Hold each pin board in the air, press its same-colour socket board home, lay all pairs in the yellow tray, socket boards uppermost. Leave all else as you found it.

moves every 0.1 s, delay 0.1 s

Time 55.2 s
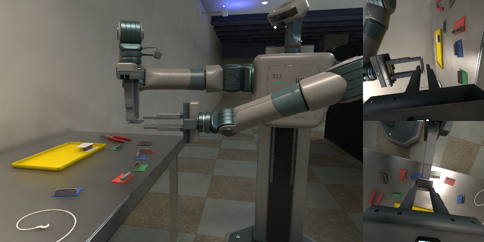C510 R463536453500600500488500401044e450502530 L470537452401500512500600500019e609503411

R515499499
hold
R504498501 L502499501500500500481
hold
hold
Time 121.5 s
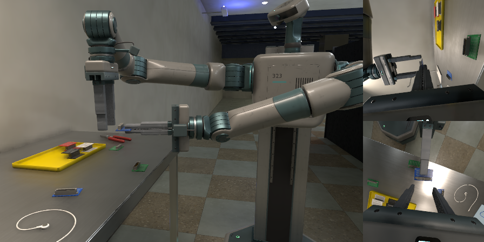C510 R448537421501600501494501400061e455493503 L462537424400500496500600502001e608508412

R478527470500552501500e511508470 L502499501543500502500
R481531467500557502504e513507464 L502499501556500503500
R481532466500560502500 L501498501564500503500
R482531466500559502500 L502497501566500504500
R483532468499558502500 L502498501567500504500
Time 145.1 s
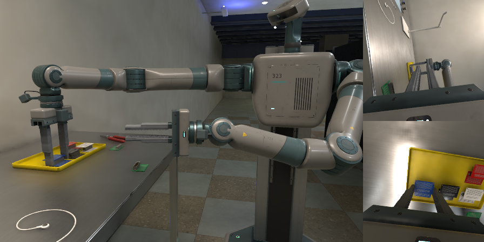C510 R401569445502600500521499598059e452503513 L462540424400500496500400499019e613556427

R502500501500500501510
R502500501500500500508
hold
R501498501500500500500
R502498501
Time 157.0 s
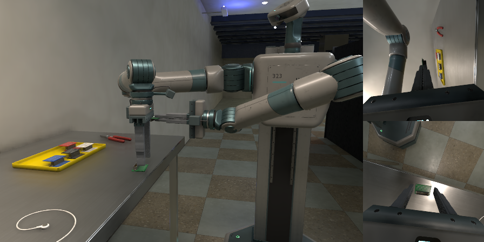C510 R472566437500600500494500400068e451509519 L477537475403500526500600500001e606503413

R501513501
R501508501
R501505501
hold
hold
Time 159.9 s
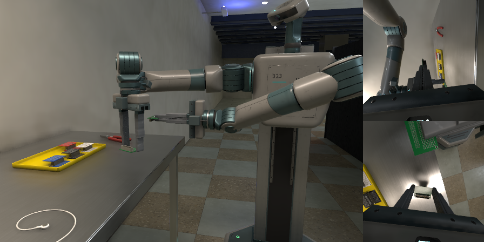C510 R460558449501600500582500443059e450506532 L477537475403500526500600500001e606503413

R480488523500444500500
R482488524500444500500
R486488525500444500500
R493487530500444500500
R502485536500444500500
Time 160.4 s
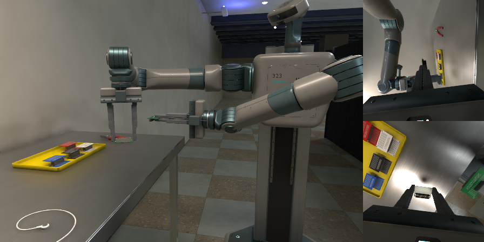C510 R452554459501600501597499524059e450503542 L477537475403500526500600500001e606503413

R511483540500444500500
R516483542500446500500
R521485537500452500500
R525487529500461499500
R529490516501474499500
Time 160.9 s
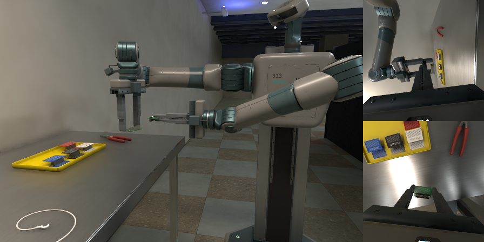C510 R455547475499600500549500587059e453499558 L477537475403500526500600500001e607503413

R531493504501486499500
R528496497
R523497495
R516498497
R510498499
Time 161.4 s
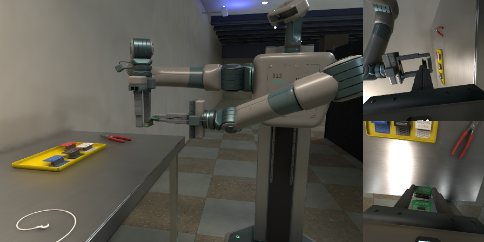C510 R467545478500600501526499596059e453499558 L477537475403500526500600500001e607503413

hold
hold
hold
R502499501499499500500
hold
R501499501
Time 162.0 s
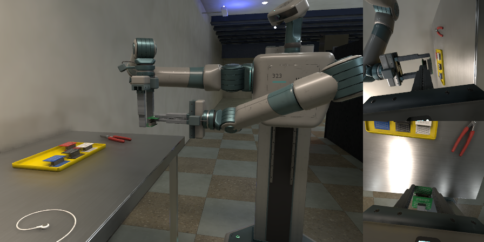C510 R469545478500600501526499596059e453499557 L477537475403500526500600500001e606503413

R501499500500500500500
R501499500
hold
hold
L501500501
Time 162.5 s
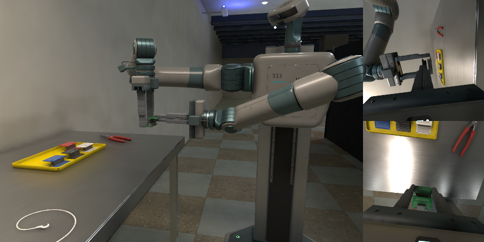C510 R469545478500600501526499597059e453499557 L477537475403500526500600500001e607503413

L501501501500499500500
L501502501
L501502501
L501503501
L502503501
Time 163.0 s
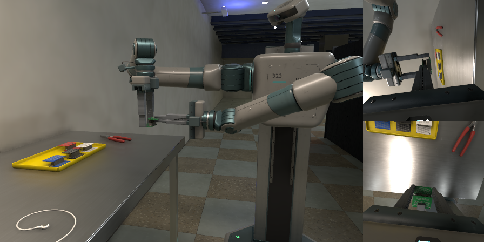C510 R469545478500600501526499597059e453499557 L477538475403500525500600500001e606503413

hold
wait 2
L502500501
L503500501
L504500500
hold
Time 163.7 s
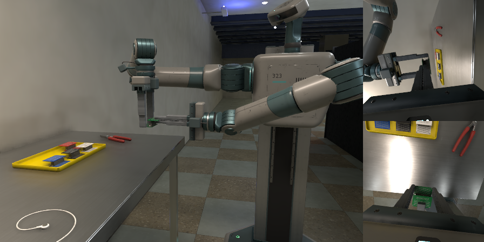C510 R469545478500600501526499597059e453499557 L477539475403500525500600500001e606505413

L503500501
L502501501
L501501501
L500501501
L500501501
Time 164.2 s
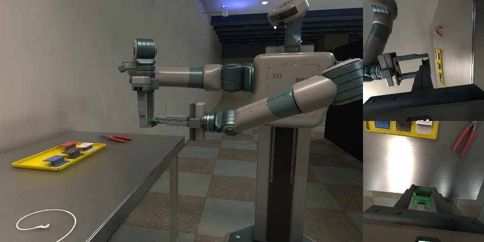C510 R469545478500600501526499597059e453499557 L477539475403499525500600500001e606505413

hold
L501499501
L502497501500500499519
hold
hold
hold
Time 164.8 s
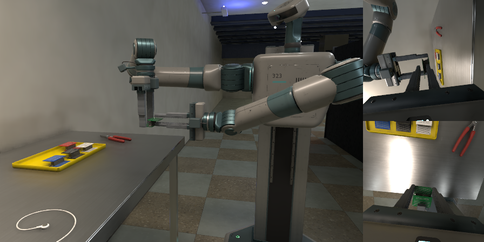C510 R469545478500600501526499597059e453499557 L477539475403500525500600501019e606504413

hold
hold
hold
L502498501
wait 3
L501499500500500500521
hold
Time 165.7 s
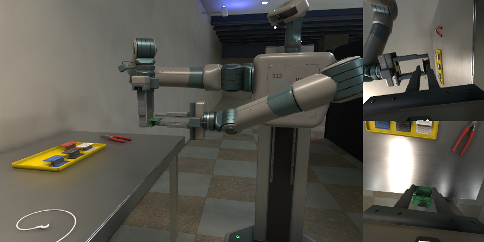C510 R469545478500600501526499597059e453499557 L478539475403500525501600500020e606504413

hold
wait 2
L501503501
L499507502
L495508503
L491505504
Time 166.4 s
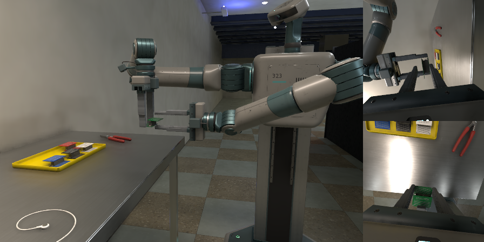C510 R469545478500600501526499597059e453499557 L477540475403501525501600501040e606505413

L489501503
L490499504500500500493
L494499503
L497499502500500500467
L500500501
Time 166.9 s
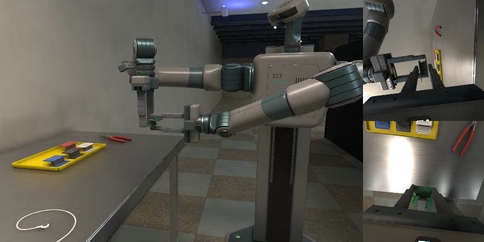C510 R469545478500600501526499597059e453499557 L473542476403500525501600501033e603507416

L500499501
L500500501
hold
hold
hold
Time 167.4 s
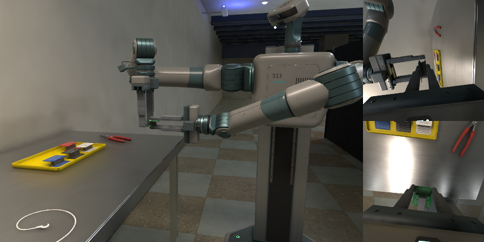C510 R469545478500600501526499597059e453499557 L472542476403500525501600501020e603508416

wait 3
R502499501500500500510
R502498501500500500504
hold
hold
R501500500
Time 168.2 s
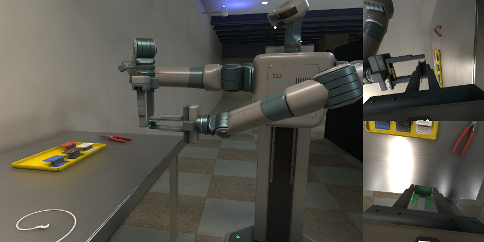C510 R469545478500600501526499597063e453499557 L472542477403501525501600501020e603508416

R501502501
R501503501
R501502501
hold
hold
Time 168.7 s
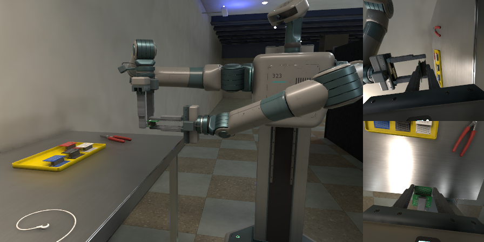C510 R469546478500600501526499597063e453499558 L472542477403501525501600501020e603508416

R501499501500500500484
hold
hold
hold
L502499500
L502502500
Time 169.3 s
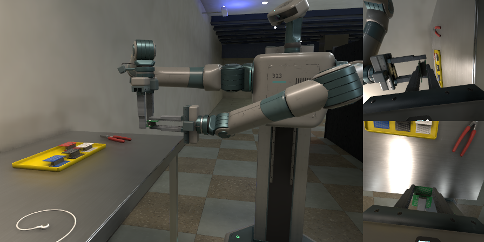C510 R469546478500600501526499597059e453499558 L472542477403500525501600501020e603508416

L502506500
L502508500
L502509500
L502508500
L502505500
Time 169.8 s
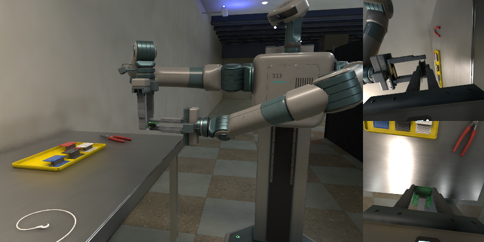C510 R469547478500600501526499597059e453499558 L472544477403499525499600501018e603511416

L502500500
L502494500
L502494500
L502495501
R501498501
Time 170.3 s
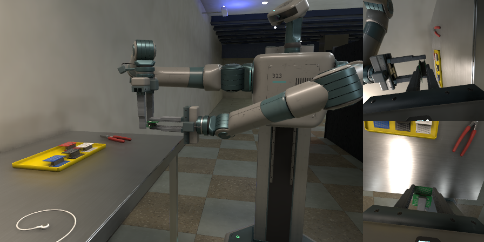C510 R469546478501600501526499597059e453499558 L472543477403500525501600501017e603509416

hold
hold
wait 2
L502498500500500500511
hold
L502499500
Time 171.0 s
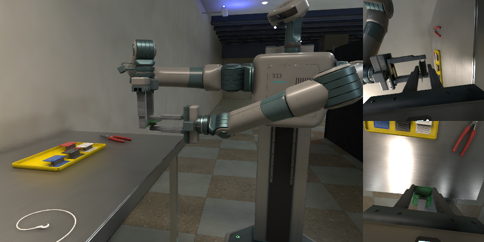C510 R469546478500600501526499597059e453499558 L472542477403500525501600501028e603508416

L506499500
L510500498
L514498497
L514497497
L511494498
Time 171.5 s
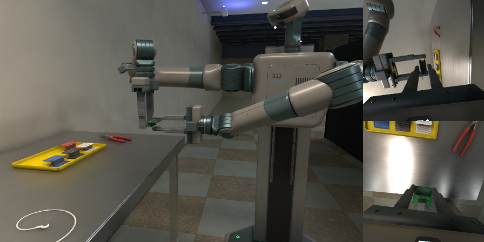C510 R469546478500600501526499597059e453499558 L476542476403501525501600501028e605508415

L507493500
hold
L502496501
hold
L501498501499500501494
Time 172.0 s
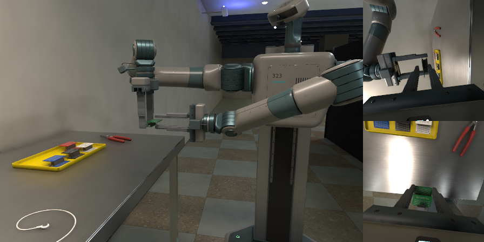C510 R469546478500600501526499597059e453499558 L478541475403501525501600501028e606506413

hold
hold
L501498500500500500500
L501498500500500500477
hold
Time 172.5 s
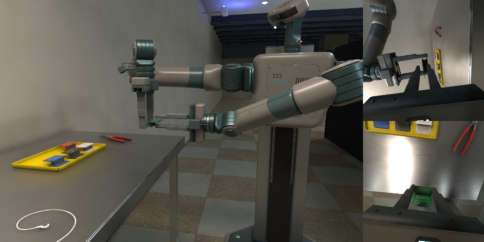C510 R469546478500600501526499597059e453499558 L477540475403500525500600500008e606506413

hold
L502497501
L502495501
hold
hold
hold
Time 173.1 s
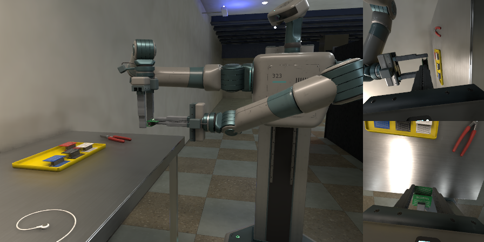C510 R469546478501600500526500597059e453499558 L477540475403501525501600500000e606505413

L501497501
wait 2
L501499501
R501501501500500501510 L501501501
R501501501500500501509
hold
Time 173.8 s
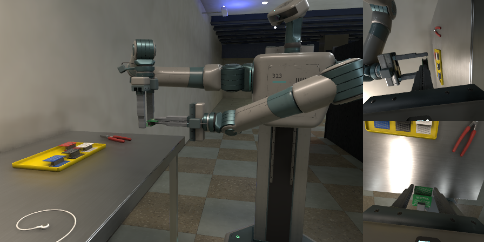C510 R469546478500600500526500597069e453499558 L477540475403500525500600500000e606505413

hold
R502498500
R507496499
R512495498
R515493498
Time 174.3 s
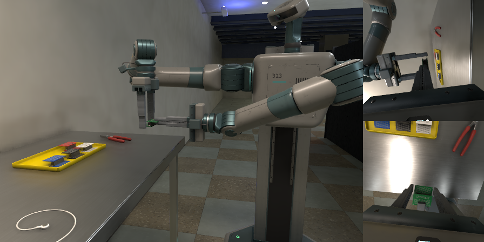C510 R470546477500600500526500597068e453499558 L477540475403500525500600500000e606506413

R515493498
R511495498
R507497499500499500482
hold
hold
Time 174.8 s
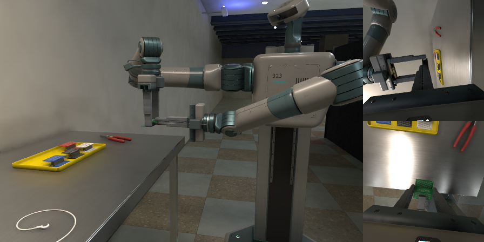C510 R474544476500600500526500597059e452499555 L477540475403500525500600500000e606506413

hold
L501499501500500500519
hold
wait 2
R500499501
R496499502
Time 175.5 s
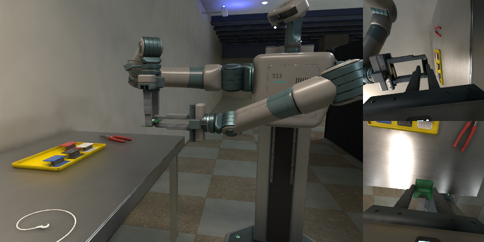C510 R474544476500600500525500597059e452500555 L477540475403500525500600500019e606505413

R489499504500502500500
R477499505500507500500
R466501505500515500500
R458503502500529501500
R453506499500542501500
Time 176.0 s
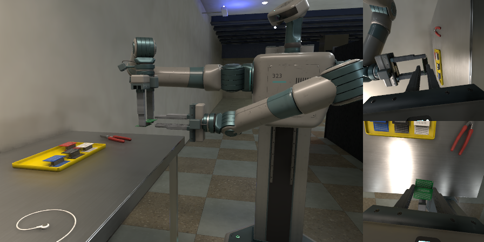C510 R467544478501600500532499595059e453499558 L477540475403500525500600500019e606505413

R451507496500551501500
R450508494501556501500
R450508494501558501500
R450508494501559502500
R449508494500559502500
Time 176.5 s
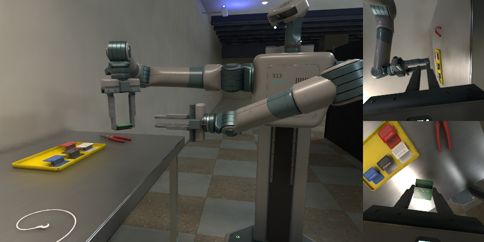C510 R445548476502600501588498548059e453500557 L477540475403500525500600500019e606505413

R449508494500559502500
R449509494500559501500
R450508493500559501500e496503478 Le499502500
R450508493501559502500e496503474 Le499502500
R450508493501559502500e495504471
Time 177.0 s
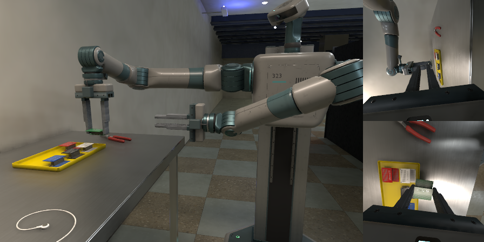C510 R423552473502600501592498462059e452502551 L477540475403500525500600500019e606505413

R450508493501559502500e496505468 L502499500
R450508493500559502500
R450508493500559502500
R452509494500556502500
R461511495500546502500
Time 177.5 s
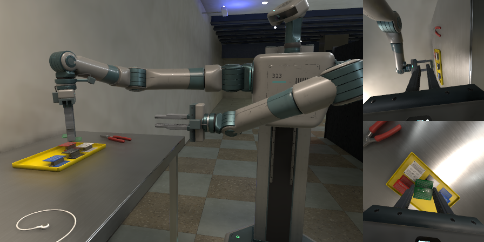C510 R400556470502600500528500404059e450503537 L477540475403500525500600500019e606505413

R472513496501534502500
R484513497501520502500
R493510499500510501500
R499506500
hold
